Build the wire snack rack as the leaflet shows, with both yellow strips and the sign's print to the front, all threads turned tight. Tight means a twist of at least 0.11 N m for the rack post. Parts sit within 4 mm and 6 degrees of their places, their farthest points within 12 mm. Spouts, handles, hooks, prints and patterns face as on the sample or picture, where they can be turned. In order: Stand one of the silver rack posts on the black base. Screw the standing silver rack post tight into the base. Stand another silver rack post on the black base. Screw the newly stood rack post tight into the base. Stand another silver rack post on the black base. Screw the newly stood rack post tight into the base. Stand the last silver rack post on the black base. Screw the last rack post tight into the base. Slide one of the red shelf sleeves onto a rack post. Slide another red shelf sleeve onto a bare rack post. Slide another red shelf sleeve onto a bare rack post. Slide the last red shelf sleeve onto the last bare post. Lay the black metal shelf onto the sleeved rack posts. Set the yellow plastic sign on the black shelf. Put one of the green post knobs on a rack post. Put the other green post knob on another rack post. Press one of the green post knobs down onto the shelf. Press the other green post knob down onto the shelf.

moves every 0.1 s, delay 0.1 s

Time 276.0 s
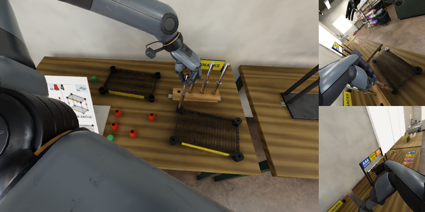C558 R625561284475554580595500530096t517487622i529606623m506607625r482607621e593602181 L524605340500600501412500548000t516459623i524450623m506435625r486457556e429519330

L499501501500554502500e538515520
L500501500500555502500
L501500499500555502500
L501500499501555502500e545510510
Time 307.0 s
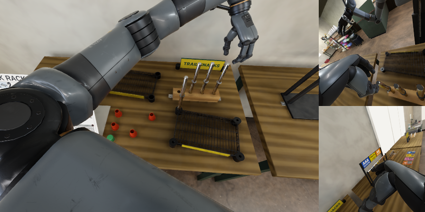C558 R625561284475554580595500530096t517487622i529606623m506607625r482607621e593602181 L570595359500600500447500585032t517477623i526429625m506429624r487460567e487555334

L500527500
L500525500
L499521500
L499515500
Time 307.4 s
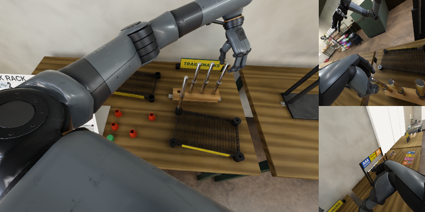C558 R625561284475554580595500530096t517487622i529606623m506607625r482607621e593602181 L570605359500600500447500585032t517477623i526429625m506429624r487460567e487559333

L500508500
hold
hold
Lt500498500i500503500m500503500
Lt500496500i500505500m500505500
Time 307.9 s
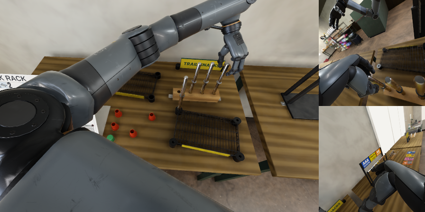C558 R625561284475554580595500530096t517487622i529606623m506607625r482607621e593602181 L570608359500600500447500585032t517477623i526429625m506429624r487460567e487561333

Lt500496500i500505500m500505500
Lt500496500i500505500m500505500
Lt500496500i500505500m500505500
Li500505500m500505500
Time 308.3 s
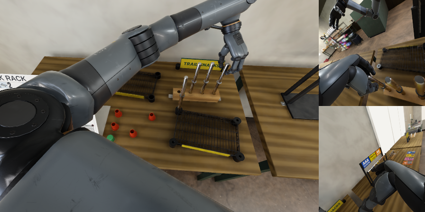C558 R625561284475554580595500530096t517487622i529606623m506607625r482607621e593602181 L570608359500600500447500585020t517472623i525436625m506436625r487460567e487561333

Lt500496500i500505500m500505500
Lt500496500i500505500m500505500
Lt500496500i499505500m500505500
Lt500501500i499506500m500501500
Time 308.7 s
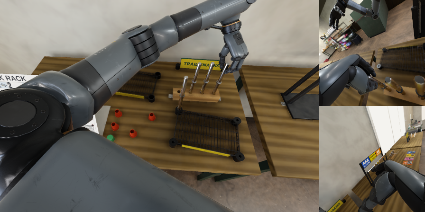C558 R625561284475554580595500530096t517487622i529606623m506607625r482607621e593602181 L570608359500600500447500585011t517469624i525441625m506441625r487460567e487561333

Li499506500
Lt500495499i500502499m500503499
Lt501484496i500505497m500508497r500500498
Lt502478493i500507496m500510495r500500497
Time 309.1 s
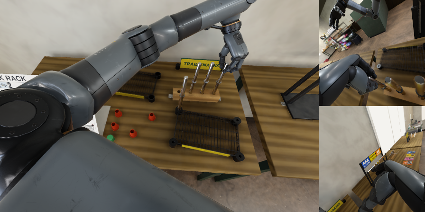C558 R625561284475554580595500530096t517487622i529606623m506607625r482607621e593602181 L570608359500600500447500585009t517469624i524446625m506442625r487460567e487561333

Lt502481494r500500497
Lm500511495r500500497
Lr500500497
Lr500500497
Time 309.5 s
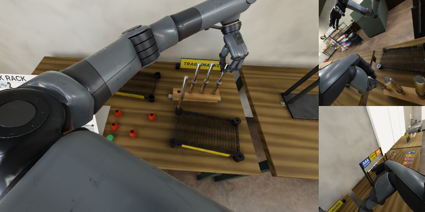C558 R625561284475554580595500530096t517487622i529606623m506607625r482607621e593602181 L570608359500600500447500585006t517467623i524446624m506442625r487460562e487561333

hold
L500498500r500500497
L500489500
L500478500e498487503
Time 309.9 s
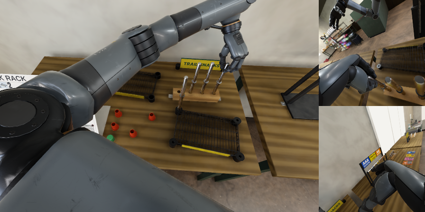C558 R625561284475554580595500530096t517487622i529606623m506607625r482607621e593602181 L570606359500600500447500585006t517467623i524446624m506442625r487460559e487560333

L500467499r500499499
L501461499t501481493
L501467499t502479492i499508497m500513494r500499499
L501477499t502476491i499509497m500514493r500499499
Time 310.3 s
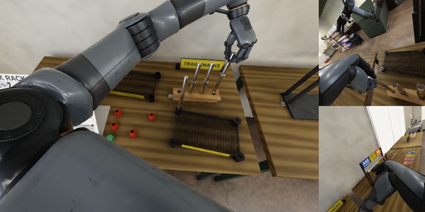C558 R625561284475554580595500530096t517487622i529606623m506607625r482607621e593602181 L570593359500600500447500585006t517466623i524446624m506442625r487459558e487555334

L500489500t502476490i499510496m500515492r500499499
Lr500499499
hold
hold
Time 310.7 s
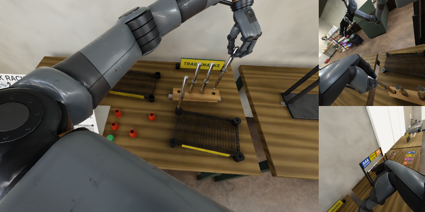C558 R625561284475554580595500530096t517487622i529606623m506607625r482607621e593602181 L570589359500600500447500585005t517465623i524447624m506442625r486458556e488552334

B500500499
B500500492
B500500479
R500500499 L501499499 B500500463
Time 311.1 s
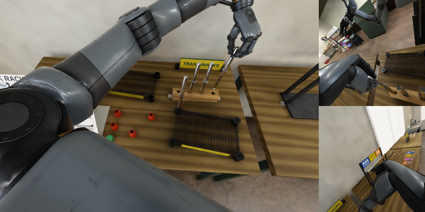C558 R625561284475554580595500530096t517487622i529606623m506607625r482607621e594602182 L570589359500600500447500585005t517465623i524447624m506442625r486458556e487552334

B500500449
R502500496 B500500439
R502500497 L502499498 B500500431
B500500426
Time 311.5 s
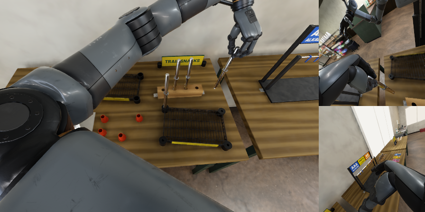C558 R625561283475554580595500530096t517487622i529606623m506607625r482607621e593602181 L571589359500600500447500585005t517465623i524447624m506442625r486458556e488552334

B500500425
B500500428
Lt502477491m500516491 B500500433
B500500441
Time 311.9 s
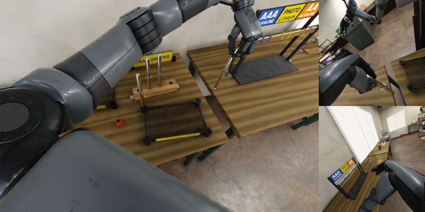C558 R625561283475554580595500530096t517487622i529606623m506607625r482607621e594602184 L571589359500600500447500585005t517465623i524447624m506442625r486458556e485551334

B500500452
B500500466
R498499501 L498500501 B500500481
L497500501
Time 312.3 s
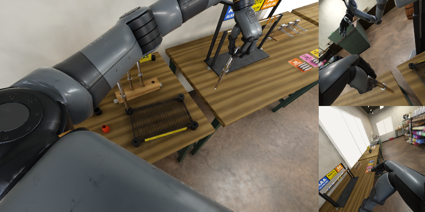C558 R625561283475554580595500530096t517487622i529606623m506607625r482607621e593602182 L571589359499600500447500585005t517466623i524447624m506442625r486458556e487551334

R498500503 L497500502
R498500502
hold
hold
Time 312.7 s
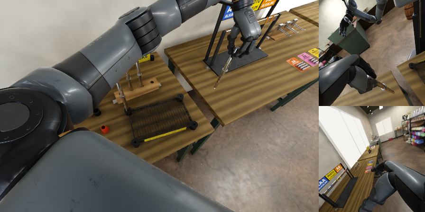C558 R625561283475554580595500530096t517487622i529606623m506607625r482607621e594602181 L570589359500600500447500585005t517466623i524447624m506442625r486458556e488552334

hold
hold
hold
L497500497500493500500
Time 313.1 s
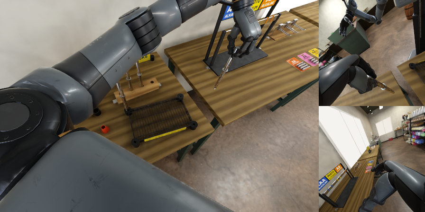C558 R625561284475554580595500530096t517487622i529606623m506607625r482607621e593602181 L570589359500600500447500585005t517466623i524447624m506442625r486458556e488552334

L495501493500485500500
L491502488500477500500
L488502483501469499500
L486502480501465499500t501477491i499508497m500517491
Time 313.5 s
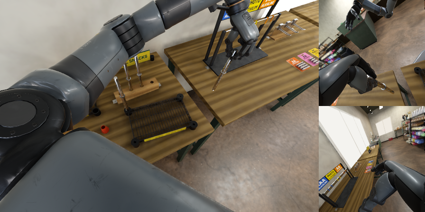C558 R625561283475554580595500530096t517487622i529606623m506607625r482607621e593602181 L567590354499600501422499563005t517466623i524447624m506442625r486458556e470560339

L486502478500464499500
L488502478499463498500
L488502478500463499500
L488502478500463499500
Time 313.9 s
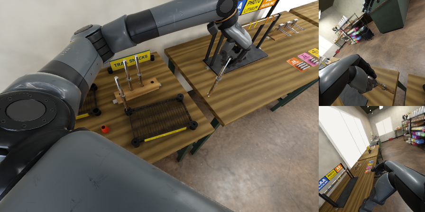C558 R625561284475554580595500530096t517487622i529606623m506607625r482607621e593602181 L562591347500600500402500520005t517466623i524447624m506442625r486458556e455564339

L488502478500462499500
L487502478499462499500e487504497
L487502479500462499500e496505498
L488502479500463499500e504504500
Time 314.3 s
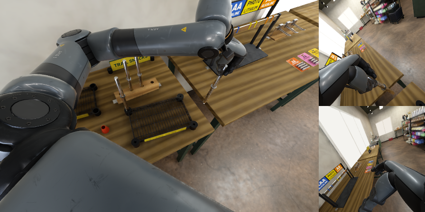C558 R625561284475554580595500530096t517487622i529606623m506607625r482607621e593602181 L555592336500600500409500458005t517466623i524447624m506442625r486458556e445567338

L488503479500462499500e514507500
L488502480500462499500e521508500
L488502480500462500500e527508500
L488502479500462500500e530496503
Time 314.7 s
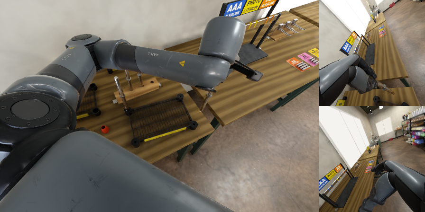C558 R625561284475554580595500530096t517487622i529606623m506607625r482607621e593602181 L550593329501600500440500420005t517466623i524447624m506442625r486458556e449569338

L488502479500463500500e531478506
L489501481499465500500e526454510
L491500484499469500500e525439508
L492499489500477500500e519448504
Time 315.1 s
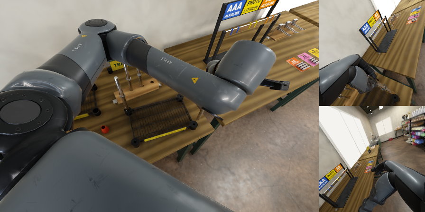C558 R625561284475554580595500530096t517487622i529606623m506607625r482607621e593602181 L545594320501600500488500401005t517466623i524447624m506442625r486458556e461561340

L495499493500485500500e512467499
L497500496499492501500e507483500
L499499499e504489499
Le500492500
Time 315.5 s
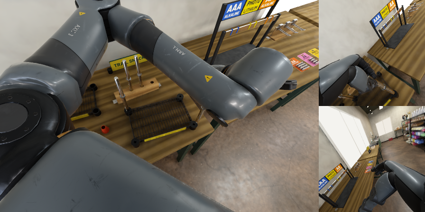C558 R625561284475554580595500530096t517487622i529606623m506607625r482607621e593602181 L542595317500600500508500400005t517466623i524447624m506442625r486458556e467544340

L500499500500500500500
hold
hold
L499504501
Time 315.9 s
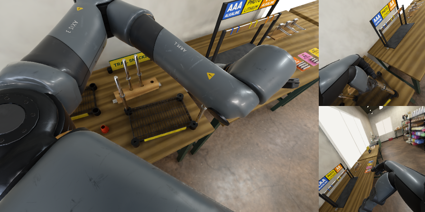C558 R625560284475554580595500530096t517487622i529606623m506607625r482607621e594601182 L542594317500600500508500400005t517466623i524447624m506442625r486458556e466542340

L498509502e498495500
L498510502e498493500
L499508501e499493500
L500505500e501492499
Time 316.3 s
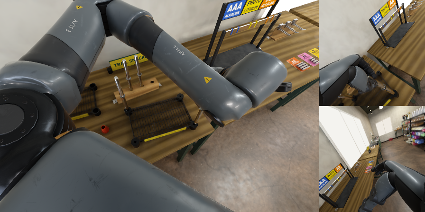C558 R625561283475554580595500530096t517487622i529606623m506607625r482607621e594602181 L542598318500600500508500400005t517466623i524447624m506442625r486458556e466542340

L500502500e501490499
hold
Lm500518490
hold
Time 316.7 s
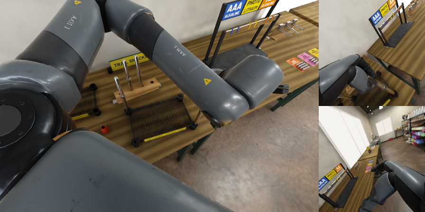C558 R625561284475554580595500530096t517487622i529606623m506607625r482607621e593602181 L542599318500600500508500400005t517466623i524447624m506442625r486458556e466539340

hold
L499502500
L498505500e498494500
L497505501e497491500
L498504501e498491500
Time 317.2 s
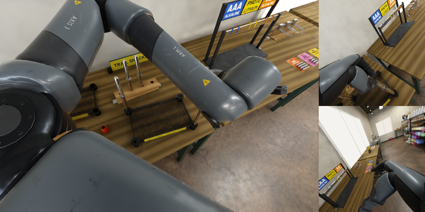C558 R625561284475554580595500530096t517487622i529606623m506607625r482607621e593602181 L541600318500600500508500400005t517466623i524447624m506442625r486458556e466538340

L499504501e500492499
L499504501e500492499
L500504500e501492499
L500504499e502493499
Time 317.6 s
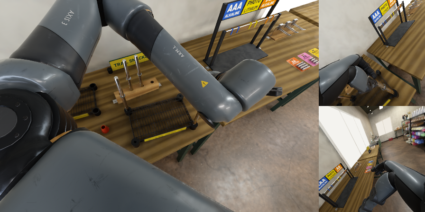C558 R625561284475554580595500530096t517487622i529606623m506607625r482607621e593602181 L541602319500600500508500400005t517466623i524447624m506442625r486458556e466534340

Le502496499
L500500500
hold
L500500500
hold
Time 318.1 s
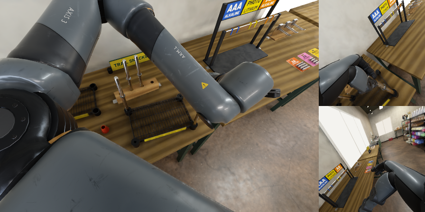C558 R625561284475554580595500530096t517487622i529606623m506607625r482607621e593602181 L541603319499600500508500400005t517466623i524447624m506442625r486458556e467533339

L500501500
L500503500
hold
L499502500
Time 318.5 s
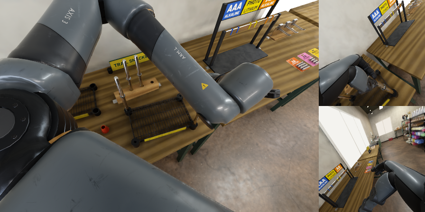C558 R625561284475554580595500530096t517487622i529606623m506607625r482607621e593602182 L541604319500600500508500400005t517466623i524447624m506442625r486458556e467533339

hold
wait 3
L499503499
L499503499500504500500
L499503499500523500500
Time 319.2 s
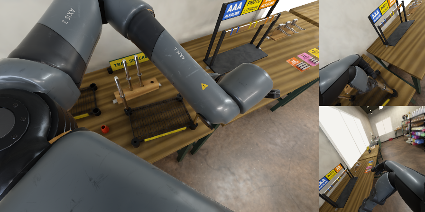C558 R625561284475554580595500530096t517487622i529606623m506607625r482607621e593602181 L541604318500600500508500400005t517466623i524447624m506442625r486458556e467533339

L499503499500540501500e463492501
L498503498500537501500i500507497m500518489
L498503498500525501500e470520503
L499504498500517501500e472556506
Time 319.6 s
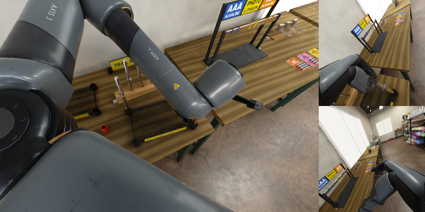C558 R625561284475554580595500530096t517487622i529606623m506607625r482607621e594602182 L541604318500600500462500407005t517465623i524446624m506442625r486458556e456531340

L498505499500515501500e474574501
L496505500500515501500e475572494
L496506500500515501500e480562488
L497506500500515502500e483552486
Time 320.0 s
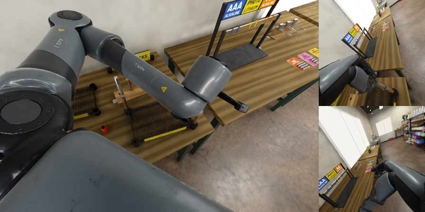C558 R625561284475554580595500530096t517487622i529606623m506607625r482607621e593602182 L541603318501600500440500420005t517465623i524446624m506442624r486458556e443562339

L496507499500522502500e480554479
L495508499500532502500e474552474
L494508499500540502500e470528479
R499499501 L495508500499546502500e470498490
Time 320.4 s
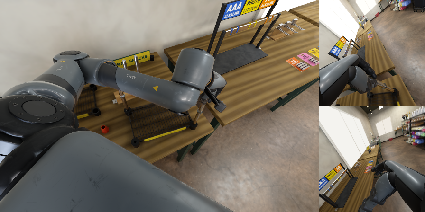C558 R625561284475554580595500530096t517487622i529606623m506607625r482607621e593602182 L541603317500600501412501453004t517464623i524446624m506441624r486458556e434579331

L495508500499552502500t503477491i499512495m500515494e475482498
L494507501499554502500e487479503
L495507501499554502500e501483507
R500500501 L496507501499554502500e516492509
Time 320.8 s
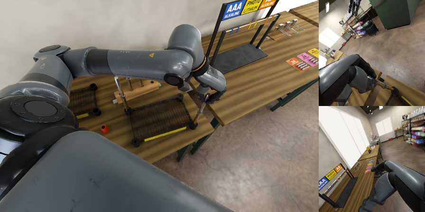C558 R625561284475554580595500530096t517487622i529606623m506607625r482607621e593602182 L540603317501600501404500529004t517464623i524446624m506440625r486458556e429571332

L496507501499555503500
L496507501499556503500
L496507501499555503500
L496506501499555503500
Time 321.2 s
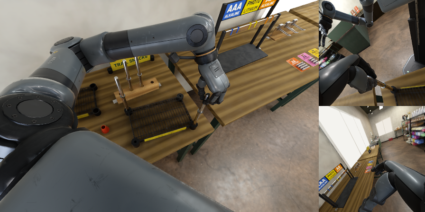C558 R625561284475554580595500530096t517487622i529606623m506607625r482607621e593602182 L539603318501600501455499589004t517464623i524447624m506441625r486458556e444570337

L497506500499556503500
L497506500499555503500i499509496m500516493e546482506
L498505500500555502500e543462507
L499504501500556502500e540449505
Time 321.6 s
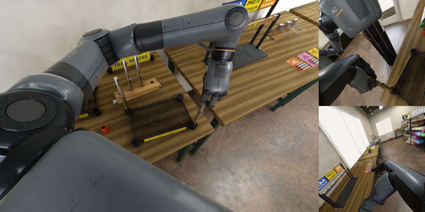C558 R625561284475554580595500530096t517487622i529606623m506607625r482607621e593602181 L539604318501600500535499594004t518465623i524449623m506443624r486458556e463561339

L499503501500556502500e538448500
L500503500501555502500t501476490i499507497m500513494e537447494
L501503499501555501500t501481493i500505498m500510496e533446489
L501502499501556501500t500494498i500502499m500504499e528448485
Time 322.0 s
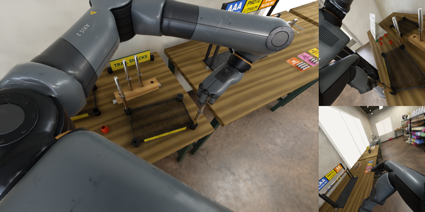C558 R625561284475554580595500530096t517487622i529606623m506607625r482607621e593602181 L540604319501600500592499539004t518466623i524448623m506442624r486458556e478538337

L501501498501552501500t500501500i500500499m500499500e521457485
L501502498500534501500t500501500i500499500
L500502499500514501500t499501500i500499500m500498500e504491496
Lt499502500i500498500m500498500
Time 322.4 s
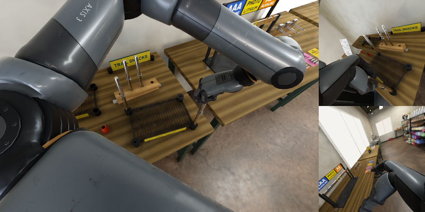C558 R625561284475554580595500530096t517487622i529606623m506607625r482607621e593602182 L540605319500600500600500490008t519468623i524446624m506441625r486458556e483528334

L499501499500501500500t499504500i501493500m500495500r500501502
L500500499t499505500i501489501r500501505
Li501492501r500501505
Lt499500500r500501506
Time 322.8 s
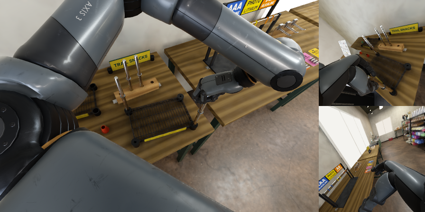C558 R625561284475554580595500530096t517487622i529606623m506607625r482607621e593602182 L540605319500600500599500489019t518473624i525438624m506436625r487459560e483526333

Lt499498500r500501505e498508503
Lr500501504e495516506
L499501501500498500500e496519506
L499501500500481500500r500500501e497514504
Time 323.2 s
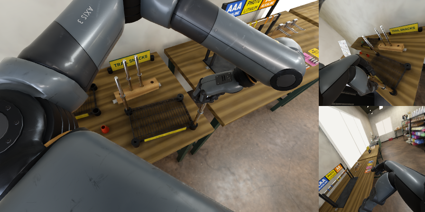C558 R625561284475554580595500530096t517487622i529606623m506607625r482607621e593602182 L540605319500600500599500489019t517471624i525436624m506436625r487460566e483530334

L500501499500460499500r500500501
L500500499499448499500
L499500500499446499500e482501506
L498500500499446499500
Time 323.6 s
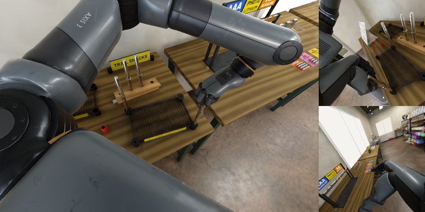C558 R625561284475554580595500530096t517487622i529606623m506607625r482607621e593602181 L540605318500600500584500555019t517471624i525436624m506436625r487460567e477534337

L498500500499445499500e468498507
L498500500499445499500
L499500500499445499500e457493504
L499500499499445498500
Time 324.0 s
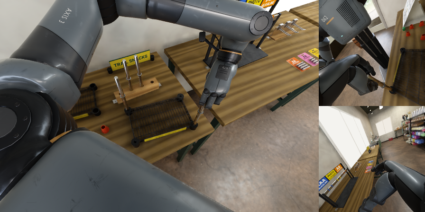C558 R625561284475554580595500530096t517487622i529606623m506607625r482607621e594602182 L540604318500600501527500596019t517471624i525436624m506436625r487460567e467534339

L499500499499446498500e454487497
L499500499499446498500
L500499499500446498500e458477488
L500499499500452498500
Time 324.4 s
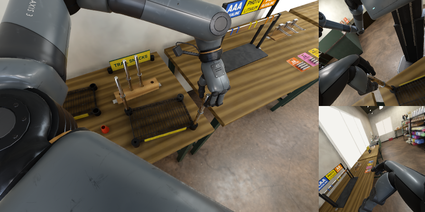C558 R625561284475554580595500530096t517487622i529606623m506607625r482607621e594602181 L539605318499600501440499580019t517471624i525436624m506436625r487460567e444526337

L501499499500459498500e478473486
L501499499500464498500
L501499498499469498500e496469485
L501499498499473498500e499476488
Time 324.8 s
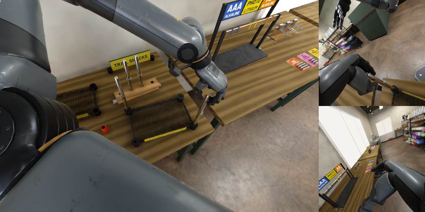C558 R625561284475554580595500530096t517487622i529606623m506607625r482607621e593602182 L539605318499600501409499541019t517471624i525436624m506436625r487460567e438517333

L500499498499476499500
L499500498499477499500
L499501500500477499500
L500500501500476499500
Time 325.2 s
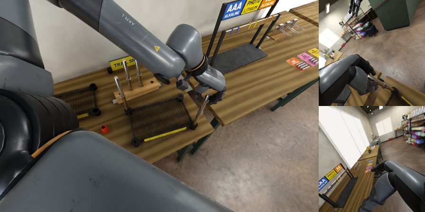C558 R625561284475554580595500530096t517487622i529606623m506607625r482607621e593602182 L539605318499600500400499506019t517471624i525436624m506436625r487460567e436513330

L501500501500476499500e497513505
L503499499500477499500e513485498
L503499497499477499500e529459489
L503498496499475499500e543444479
